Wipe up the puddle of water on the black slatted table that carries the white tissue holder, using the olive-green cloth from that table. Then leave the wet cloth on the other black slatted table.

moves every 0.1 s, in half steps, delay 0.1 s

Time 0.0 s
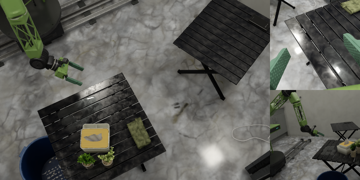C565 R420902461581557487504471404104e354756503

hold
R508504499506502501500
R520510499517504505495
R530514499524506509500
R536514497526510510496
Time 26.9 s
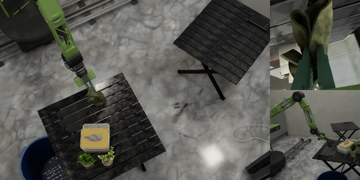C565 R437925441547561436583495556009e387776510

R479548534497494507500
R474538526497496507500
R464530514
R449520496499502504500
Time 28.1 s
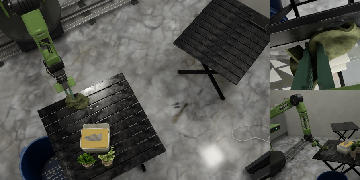C565 R401935432537562431588500547009e368782495

R432500466498510500500
R432500466500510502500
R433500462500512502500
R454500452500510500500
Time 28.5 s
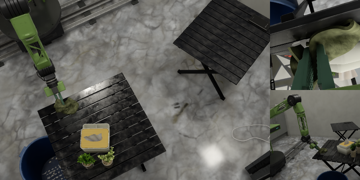C565 R386935424532561428592500540009e358782490

R481500440500506500500
R506498434
R525500436
R533500436
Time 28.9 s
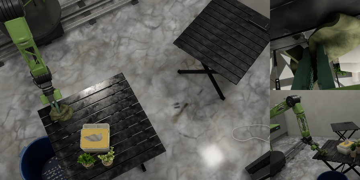C565 R386935410530562427592500538009e355785487

R537500438
R548500456500498500500
R562500480500494500500
R568498506498492500500
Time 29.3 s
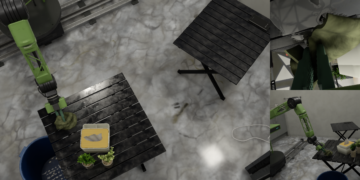C565 R397935401532562428591500540009e359789488

R568500524498492500500
R568500534500492500500
R568502536500492500500
R567500538500492500500
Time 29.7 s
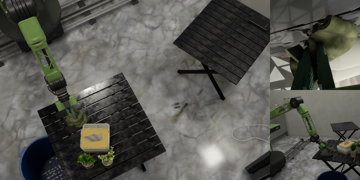C565 R412935407536561430589501546009e369790492

R565502541500490500500
R556500548500490500500
R543500558500492500500
R534498566500492500500
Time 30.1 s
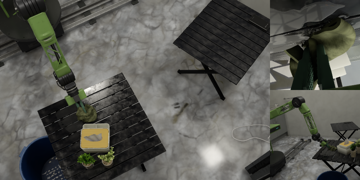C565 R425935418540561432586501551009e378788497

R527502569502492500500
R532502566502492500500
R544500560500492500500
R548502547500492500500
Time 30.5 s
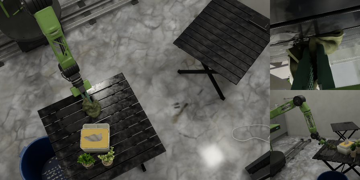C565 R432935433544561435583500556009e385786503

R545502532500492500500
R529500518
hold
hold
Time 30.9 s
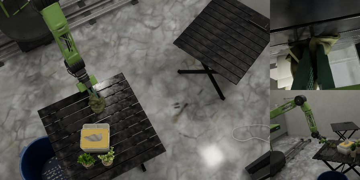C565 R439935438546561436581500559009e389786506

hold
hold
hold
R498502498
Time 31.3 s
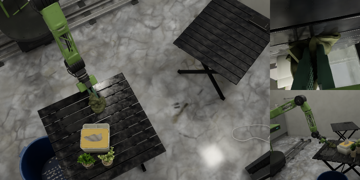C565 R439935437546561436581500559009e389786506

R480502489500502500500
R460500480500504500500
R443498472500506500500
R434500466500508500500
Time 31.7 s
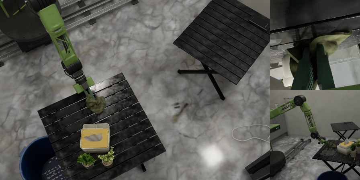C565 R431935433544561435583500556009e384786503

R432500464500510500500
R432500464500510502500
R432500464500508502500
R430500464500510500500
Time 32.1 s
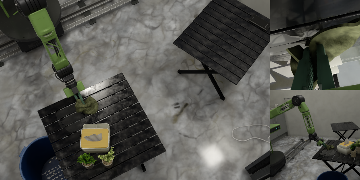C565 R416935425540562432586500550009e374785497

R430500464498510500500
R430500464498510500500
R432502466500510500500
R432500466500510500500
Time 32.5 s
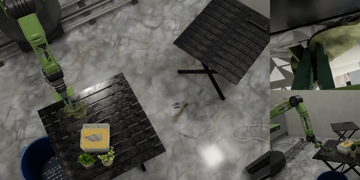C565 R400935417535561429590500544009e364785491

R432500464500510502500
R437500459500510502500
R466500449500508500500
R499500441
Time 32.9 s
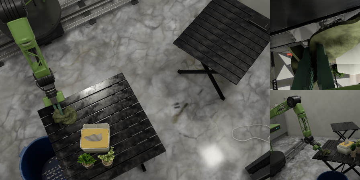C565 R388935408530561427592500538009e355786487

R531500449
R551498464500498500500
R566498494500494500500
R570498520500492500500
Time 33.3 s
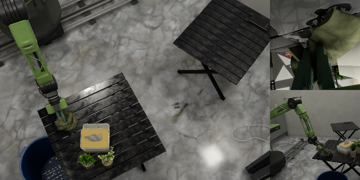C565 R398935400532562428591500540009e360790488

R570500534500490500500
R570502536500490500500
R568502536500492500500
R569500538500492500500
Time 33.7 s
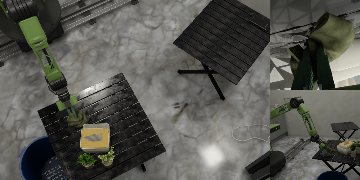C565 R414935408536562430589501546009e370790493

R559500544500492500500
R547500554500492500500
R520500562500494500500
R494500570500494500500
